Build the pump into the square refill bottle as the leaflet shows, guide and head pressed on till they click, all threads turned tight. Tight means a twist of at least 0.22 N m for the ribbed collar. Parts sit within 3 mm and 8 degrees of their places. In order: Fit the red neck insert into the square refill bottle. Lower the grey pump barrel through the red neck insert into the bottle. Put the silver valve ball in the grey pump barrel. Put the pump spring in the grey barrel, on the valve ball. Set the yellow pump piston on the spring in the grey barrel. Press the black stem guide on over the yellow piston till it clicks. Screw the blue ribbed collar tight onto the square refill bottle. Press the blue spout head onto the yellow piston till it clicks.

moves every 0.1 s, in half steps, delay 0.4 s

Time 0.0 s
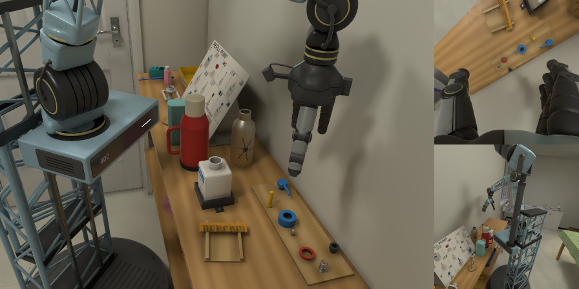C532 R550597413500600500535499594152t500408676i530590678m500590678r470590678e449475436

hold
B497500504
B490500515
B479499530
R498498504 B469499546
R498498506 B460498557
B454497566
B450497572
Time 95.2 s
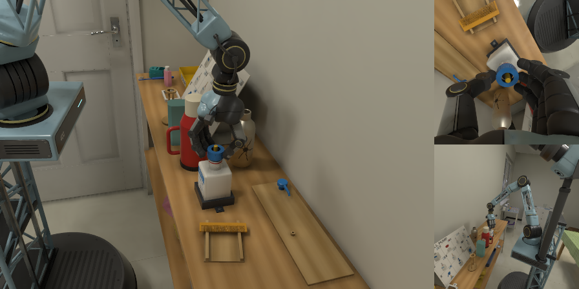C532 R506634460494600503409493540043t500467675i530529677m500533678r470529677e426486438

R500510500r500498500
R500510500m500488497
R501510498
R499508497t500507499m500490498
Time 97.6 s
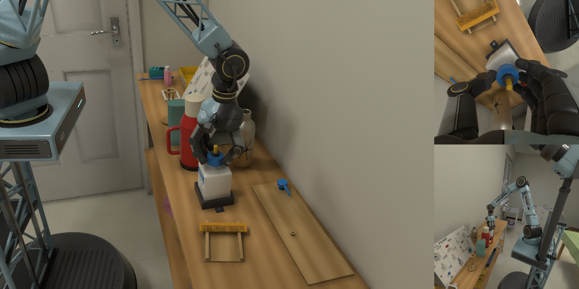C532 R506639460494600503409493540042t500468676i530525677m500533678r470525677e429488437

R498502499500512500500
R498502499500538500500t500506499i500499500
R498502499500566500500
R498502499500592500500
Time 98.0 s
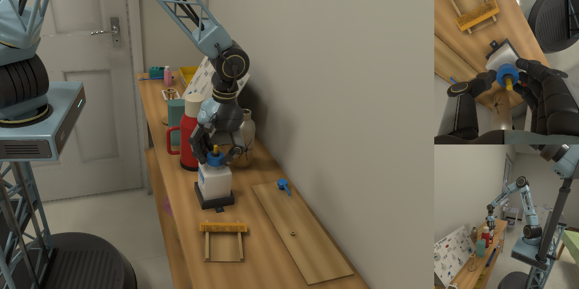C532 R506639460494600503409493540042t500468676i530526677m500533679r470526677e430488437

R496502499500606500500
R496502499500612500500t500505499m500492498
R496502499500610500500
R497502501500608500500i500501500
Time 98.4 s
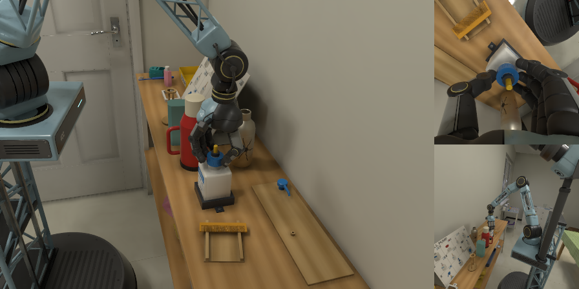C532 R506639460494600504416493554042t500468676i530526677m500533679r470526677e429488439

R497502501500604500500
R497502501500602500500
R497502503500600500500m500491498
R499502504500600500500t500506499
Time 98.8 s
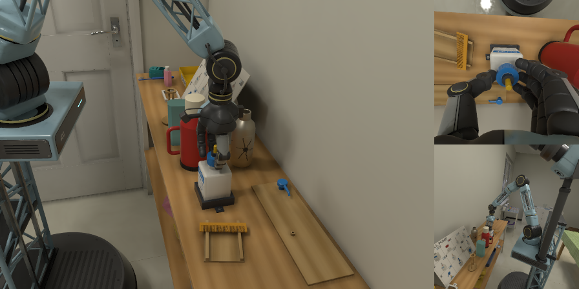C532 R505639460499600507482493598042t500468676i530525677m500533678r470526677e427485447

R499502504500598500500i500499500
R499502504498596499500
R499502504498594499500
R500502504500594500500m500492499
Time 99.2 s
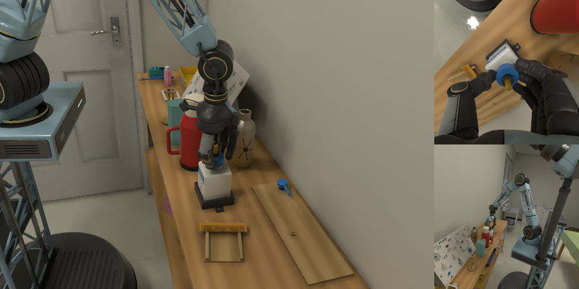C532 R505639460503600506551493586042t500468676i530526677m500533678r470526677e426482455

R501502503500596500500t500505499i500501500
R501502503500596500500
R500502504500594500500
R501502503500594500500t500504499
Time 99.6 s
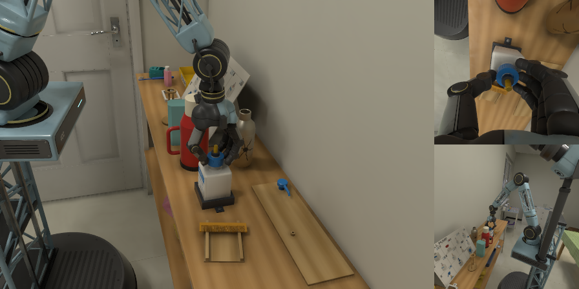C532 R505639460507600502593493536042t500468676i530526677m500533678r470526677e426481464

R501502503498594499500
R503502503498596499500
R503502503500596500500
R504502501500598500500
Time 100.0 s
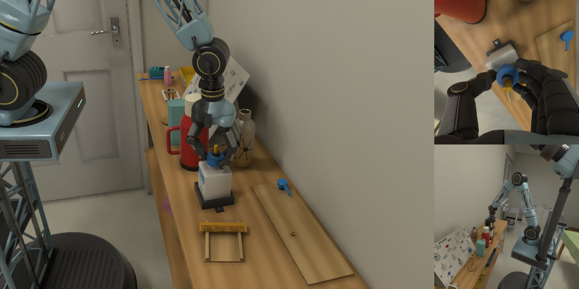C532 R505639460507600498595493471042t500468676i530526677m500533679r470526677e427481473

R502502501499598502500
R502502501499602502500
R502502501500604500500
R502502501500608500500
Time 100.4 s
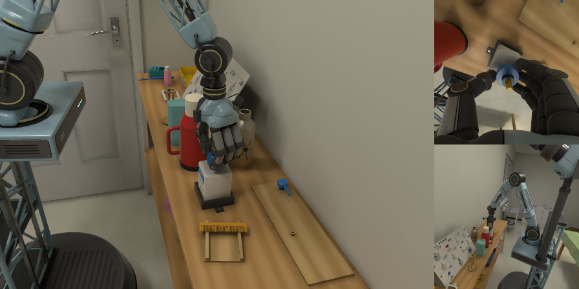C532 R505639461504600494557493418042t500468676i530526677m500533679r470526677e428482482

R503504499499610502500e523526558
R503504499499604502500
R502502501500590500500
R500502500500564500500
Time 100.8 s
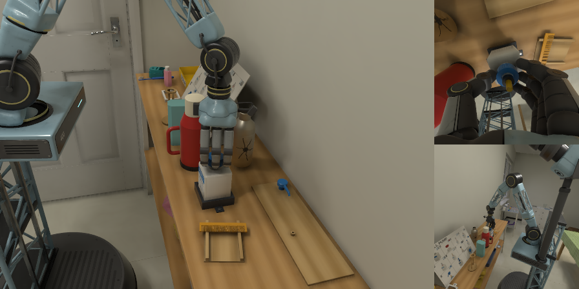C532 R505639461499600493491493401042t500468676i530526677m500533679r470526677e431485492

R501502498500532500500t500505499m500491498
hold
hold
Rt500504499m500493499
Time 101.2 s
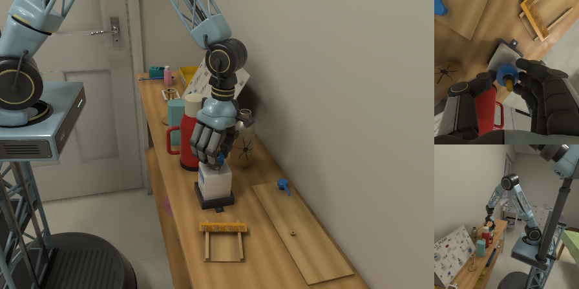C532 R506640460495600495433493426042t500468676i530526677m500533679r470526677e435490501

R499502502500496500500t500501500m500498500
Rt500499500m500501500
Ri500501500r500501500
Rt500499500i500502500m500501500r500502500
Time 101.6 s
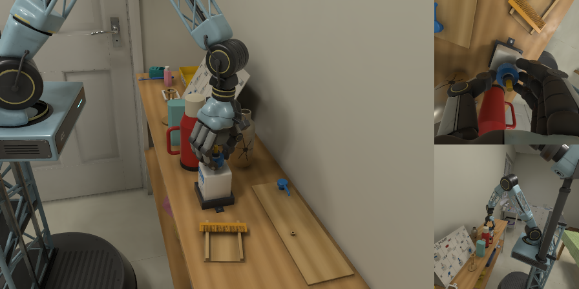C532 R506640460494600496419493442042t500468676i530526677m500533679r470526677e436491503

Rt500499500m500501500
Rt500496500i500504500m500503500r500504500
R500500500500496500500t500492499i500508500m500506499r500509500
R500500500500472500500t500490499i500512500m500508499r500512500
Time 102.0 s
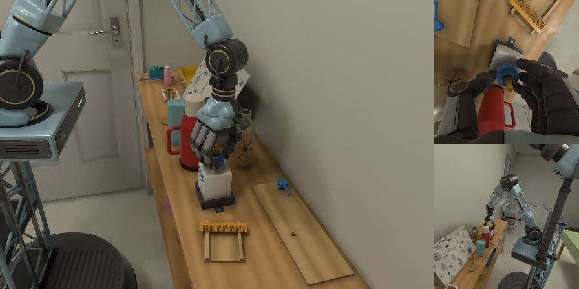C532 R506640460495600496420493441045t500467676i530527677m500535679r470526677e436490503

R500500500500442500500t500492500i500511501r500511501
R498500499500414500500m500503500
R498498499500398500500m500499500r500504500
R497498501500392500500i500501500m500499500
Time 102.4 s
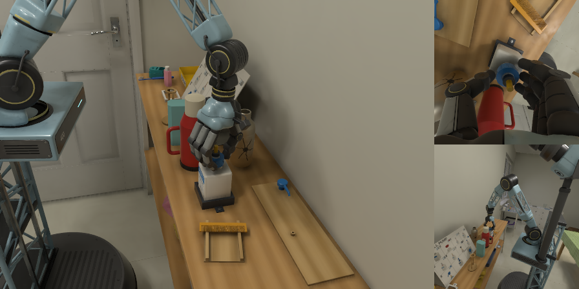C532 R506640461495600496421493439053t500462676i530532677m500538678r470532678e436490503

R497498501500392500500
R497500501500394500500
R496500499500398500500
R496500499500402500500
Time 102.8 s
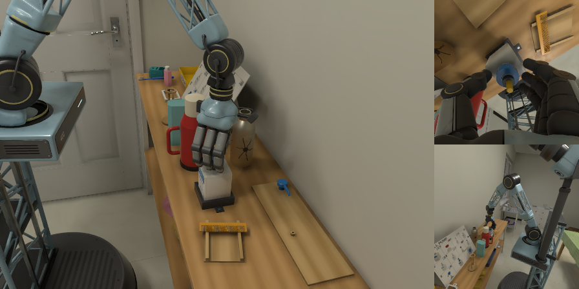C532 R506640461497600493461493408063t500457676i530541678m500543678r470541678e433487497

R498498499502404501500
R498500499502404501500
R499500497502406501500
R497500497501406498500
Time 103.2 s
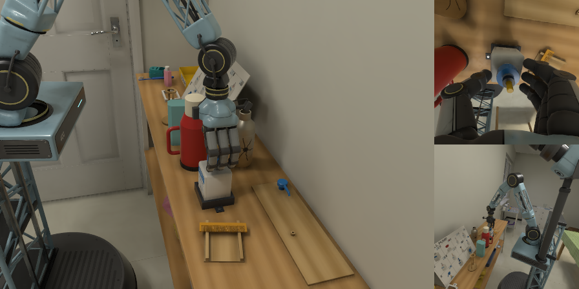C532 R505640461502600493534492406063t500456676i530541678m500542678r470542678e430484487

R499498497501406498500
R499500497500406500500
R499500497499406502500
R499500497500406500500
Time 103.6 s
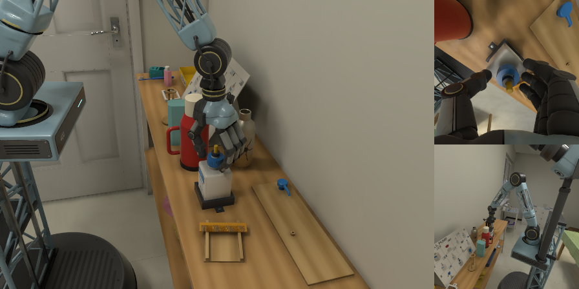C532 R505640461506600497589493454063t500456676i530541678m500542678r470542678e428482478

R499500497502406501500
R501500496502406501500
R503500497500404500500
R503500497500402500500
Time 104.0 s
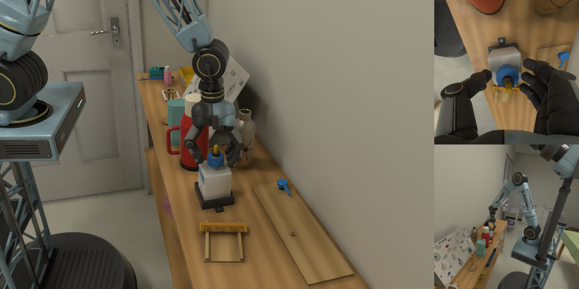C532 R505640460507600500598493518063t500456676i530541678m500542678r470542678e426481469

R501500498500402500500
R501502498501400503500
R501500498500400500500
R503500499500396500500
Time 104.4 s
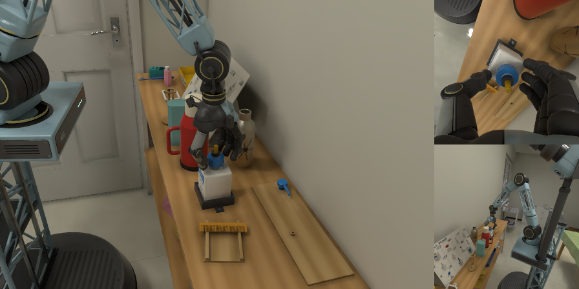C532 R505640460505600505566493575063t500456676i530541678m500542678r470542678e426482459

R503500499500394500500
R504500500499392502500
R502500501499392502500
R502500501500394500500
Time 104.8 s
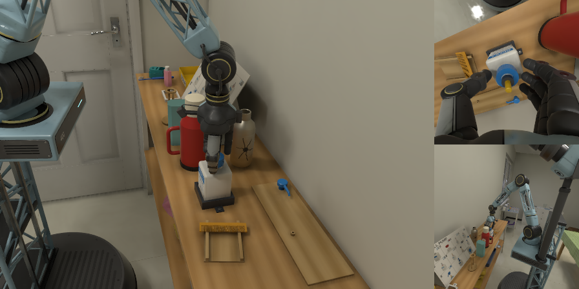C532 R505640460501600507503493600063t500456676i530541678m500542678r470542678e427484450

R502500501502406501500
R502500501502428501500
R502500501500460500500
hold
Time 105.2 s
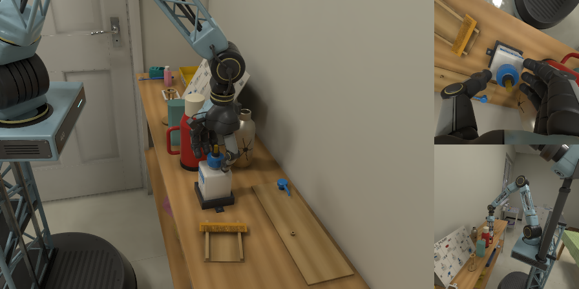C532 R506640460495600505434493575063t500456676i530541678m500542678r470542678e429487442

R499500502
hold
Rt500501500i500499500m500499500
R499500502t500504500i500496500m500496500r500496500
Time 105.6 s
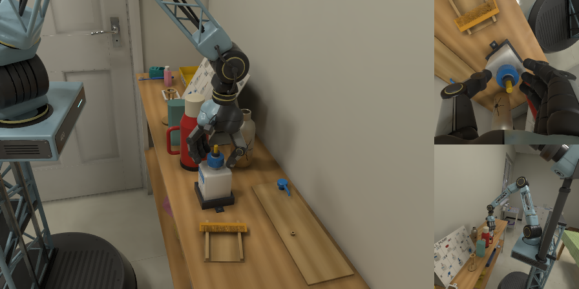C532 R506640460494600503409493540063t500456676i530541678m500542678r470542678e430489437

R500500504t500508500i500492500m500492500r500493500
R500500504t500511500i500489500m500490500r500489500
Rt500512500i500488500m500488500r500488500
Rt500512500i500489500m500488500r500488500
Rt500502499i500499499m500499499r500501500
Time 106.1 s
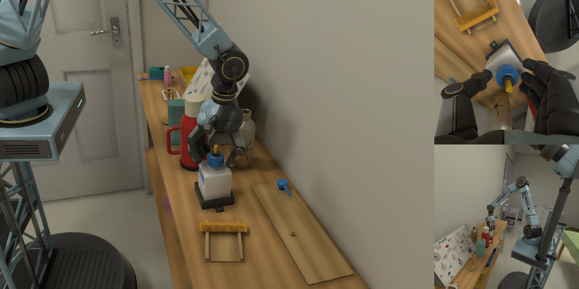C532 R506640460494600503409493541059t500458676i530540678m500540678r470540678e430489437

Rt500506498i500500499m500497499r500501500
Rt500512495i500499498m500493497r500500498
R500500500500520500500t500513496i500496499m500491498r500496499
R500500500500550500500t500514496i500494499m500488498r500494499
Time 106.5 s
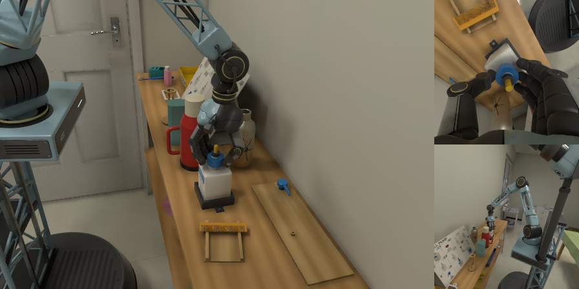C532 R506640460494600503409493541042t500467677i530527678m500532679r470527678e430489437

R498500499500580500500t500512497m500487497
R496500499500600500500m500486497
R496500499500610500500i500498500m500484497r500498500
R497500501500612500500t500512497i500498500
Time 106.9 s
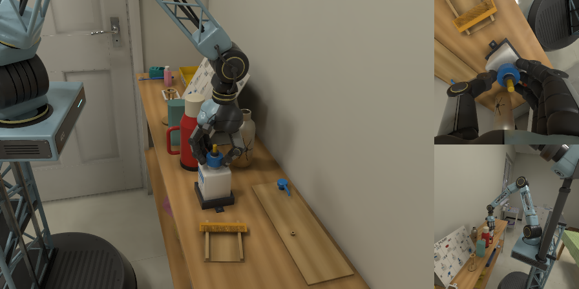C532 R506640460494600504413493548041t500470675i530525677m500534678r470527677e430489437

R497500501500610500500
R497500501500608500500
R497502501500604500500
R497502501498602499500
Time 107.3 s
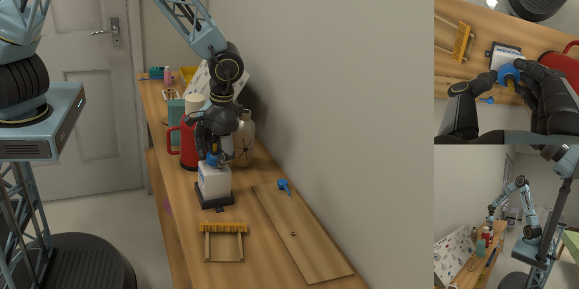C532 R506640460497600507464493593041t500471675i530522676m500535679r470523677e429486444

R497502501498602499500
R499502504500600500500
R499502502500598500500
R499502502500596500500
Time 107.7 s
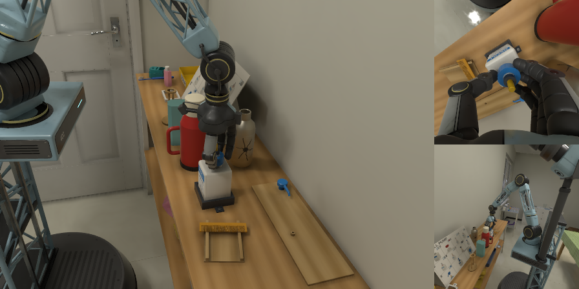C532 R505640460502600507536493593041t500471675i530521676m500535679r470523677e427483452

R500502504500596500500
R500502504500594500500
R501502503500594500500
R501502503499592502500
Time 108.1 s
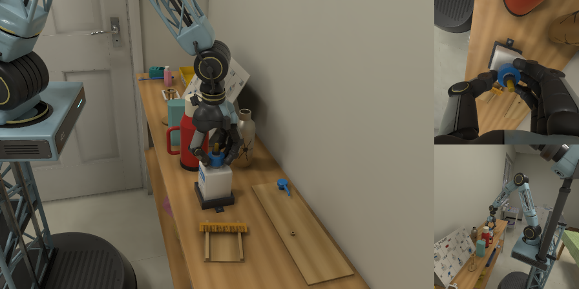C532 R505640460506600504587493549041t500471675i530521676m500535679r470523677e426482461

R501502503499592502500
R501502503499592502500i500499500m500482496r500498500
R499502502500594500500
R499502502500596500500
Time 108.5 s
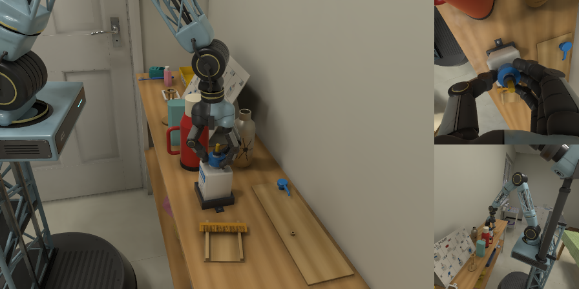C532 R505640461507600500599493485041t500471675i530521676m500535679r470523677e427481470

R501500503499598502500
R503500503499598502500t500512497i500498500m500481496
R501500503499582502500
R500500500500558500500
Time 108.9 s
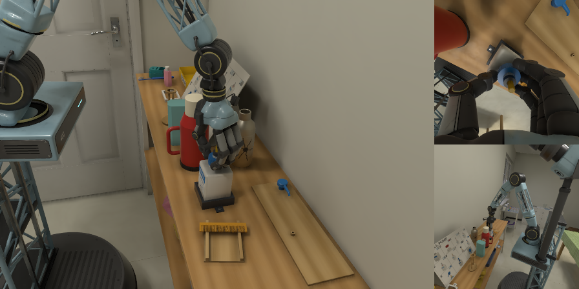C532 R505641461505600496570493429041t500471675i530520676m500535679r470521677e428482479

R500500500500542500500
R500500500500536500500
R501500503500534500500
R500500500500534500500
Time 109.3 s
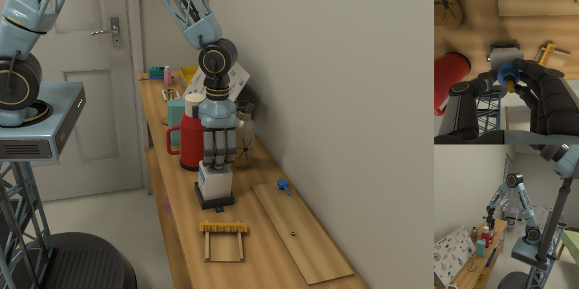C532 R505640461501600493516493401041t500471676i530520677m500535679r470521677e431484489

R501500498502534501500
R500500500502536501500
R502500501500536500500
R502500501500534500500
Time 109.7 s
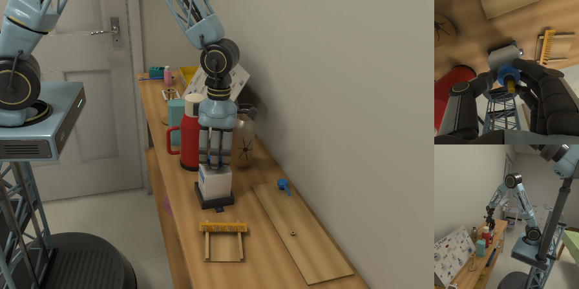C532 R505641461499600493491493401041t500471676i530519677m500535679r470521677e432486492

R502500501500528500500
R501500498500522500500
R500500500500492500500
Ri500501500m500480495
